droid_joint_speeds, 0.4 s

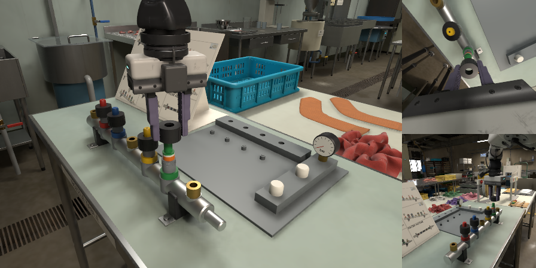R joints -64 107 83 140 73 82 -138, 540 -44 159, -1 0 -100, 89 -46 -1, 37. Torso joints 684. Base. Camera 262 -335 351, 70 56 -45, 63 -78 1

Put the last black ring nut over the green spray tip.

[-0.01, -0.02, 0.00, 0.02, 0.02, 0.01, -0.03, 0.78, 0.001, 0.000, 0.000, 0.000]
